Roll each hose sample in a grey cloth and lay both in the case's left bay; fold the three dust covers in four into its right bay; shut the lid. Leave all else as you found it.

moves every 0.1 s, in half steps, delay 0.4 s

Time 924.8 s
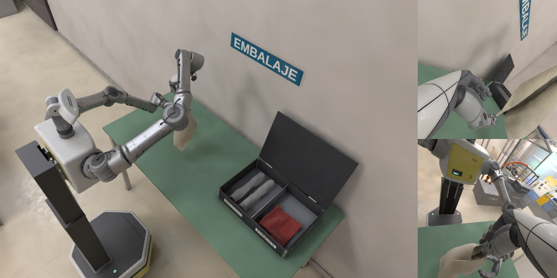C548 R468774574509600499400509504000t517541635i526553636m506553636r489551632e469741495 L461854610522513403403500478040t514477634i525421636m507421635r488421631e359814610

Rt504533485
Rt504533485 L497498492
Rt504533485 L495498493
Rt504533485
Rt504533485
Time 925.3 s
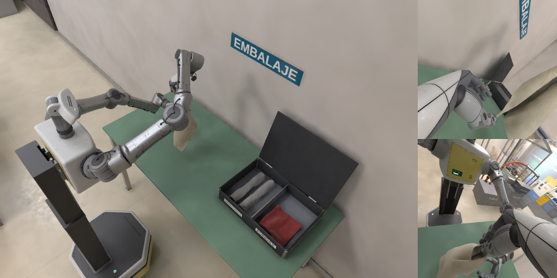C548 R467774574509600499400509504000t517541635i526553636m506553636r489551632e469741495 L461854610523513404403500477040t514477634i525421636m507421635r488421631e358813610

Rt504533485
Rt504533485
Rt504533485
Rt504533485
Rt504533485
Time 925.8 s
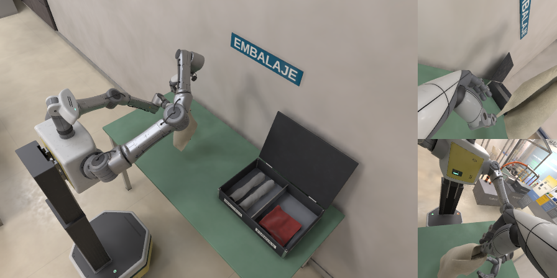C548 R467774574509600499400509504000t517541635i526553636m506553636r489551632e469741495 L461854610523514404403500477040t514477634i525421636m507421635r488421631e358813610

Rt504533485
Rt504533485
Rt504533485
Rt504533485
Rt504533485
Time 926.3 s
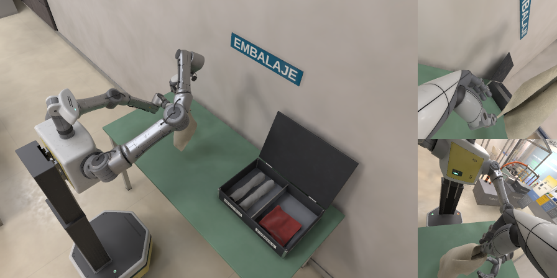C548 R467774574509600499400509504000t517541635i526553636m506553636r489551632e469741495 L461854610523514404403500477040t514477634i525421636m507421635r488421631e358813610

Rt504533485
Rt504533485
Rt504533485 L496500488500496500500t500499500i500501500r500502500
Rt504533485 L497504475497488500500t500494499i499504499m500501500
Rt504533485 L497506465496482498500t500498500i500502500r500501500
Rt504533485 L498508462495480496500t500497500i500502500
Rt504533485 L501508463493478497500t500502500i500499500m500501500
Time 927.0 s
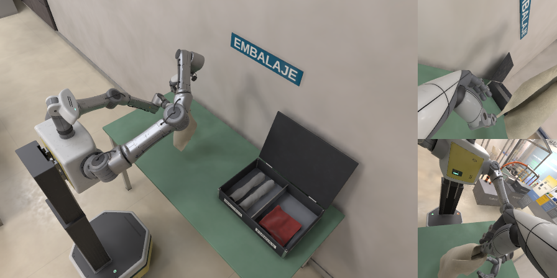C548 R468774574508600499400508504000t517541635i526553636m506553636r489551632e469741495 L461854609524514404403500476039t514477634i525421636m507421635r488421631e357813611

Rt504533485 L501508463494478499500t500501500
Rt504533485 L504506460496484498500t500499500i500501500m500503500r500502500
Rt504533485 L509502461499492498500t500496500i500503500m500501500
Rt504533485 L516500460t500499500i500500501r500501500
Rt504533485 L518502460t500497500i500501500m500501500r500501500
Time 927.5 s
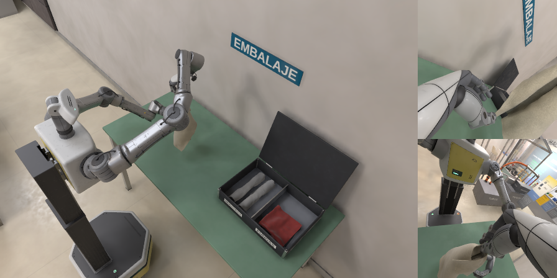C548 R467774574508600499400509504000t517541635i526553636m506553636r489551632e469741495 L463857600541508409409500458035t514475634i525423635m507423635r488422631e342817616

Rt504533485 L518502460t500501500
Rt504533485 L517500461
Rt504533485 L511498468
Rt504533485 L505498482
Rt504533485
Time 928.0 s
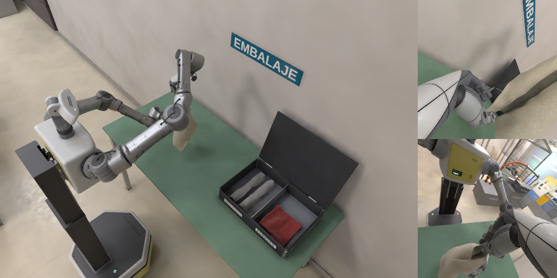C548 R468774574508600499400509504000t517541635i526553636m506553636r489551632e469741495 L467858590545507411411500455031t515472634i525425636m507425635r488424631e342822614

Rt504533485
Rt504533485
Rt504533485
Rt504533485
Rt504533485 L499498498
Rt504533485 L500498500
Rt504533485
Rt504533485
Rt504533485
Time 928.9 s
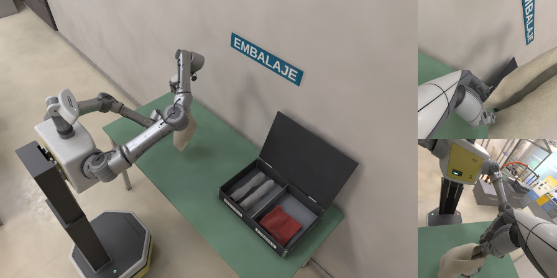C548 R467774574509600499400509504000t517541635i526553636m506553636r489551632e469741495 L469858586545507411411500455031t515473634i525426635m507425635r489425631e343823613

Rt504533485 Lt500499500i500501500m500501500r500501500
Rt504533485 Lt501495500i500505500m500505500r500504500
Rt504533485 Lr500505500
Rt504533485 Li500505500m500505500
Rt504533485 Lt501496500i500505500m500505500r500505500
Rt504533485 Li500505500m500505500r500505500
Rt504533485 Lt501496500i500505500m500505500
Rt504533485 Lt501496500i500505500m500505500r500505500
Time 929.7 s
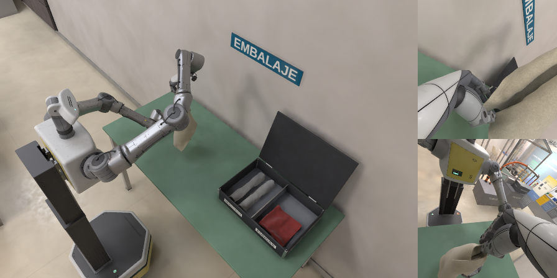C548 R467774574509600499400509504000t517541635i526553636m506553636r489551632e469741495 L469858587545507411411500455023t515469634i525430635m507430635r489429631e343823612

Rt504533485 Li500505500m500505500r500505500
Rt504533485 Lt501496500i500505500m500505500
Rt504533485 Lt501496500i500506500m500505500r500505500
Rt504533485 Li500506500m500505500r500505500
Rt504533485 Lt501496500m500505500r500505500
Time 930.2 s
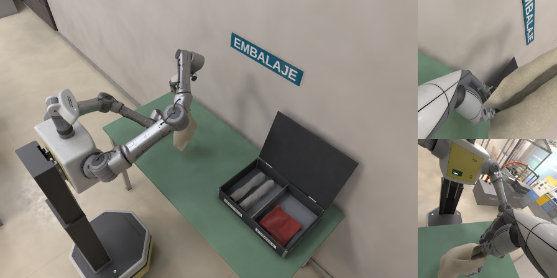C548 R467774574509600499400509504000t517541635i526553636m506553636r489551632e469741495 L469858587545507411411500455010t516464634i525437636m507437635r489435631e343823612

Rt504533485 Lr500504500
Rt504533485 Lt501496500i500505499m500505500r500505500
Rt504533485 Lt501495500r500505500
Rt504533485 Lt501494500
Rt504533485 Lt501494498
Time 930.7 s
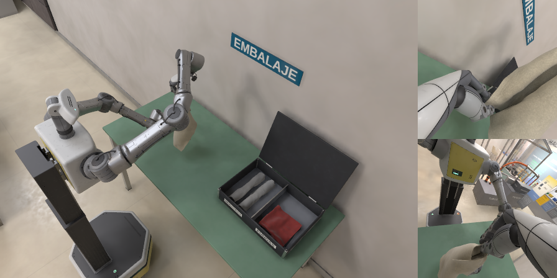C548 R467774574509600499400509504000t517541635i526553636m506553636r489551632e469741495 L469858587545507411411500455000t517459634i525444636m507444636r489443631e343823612

Rt504533485 Lt502482494i497510496m499507497
Rt504533485 Lt503471488i495516493m499511495
Rt504533485 Lt504467486i494518492m499511494
Rt504533485 Lt504468486
Rt504533485 Lt504469486
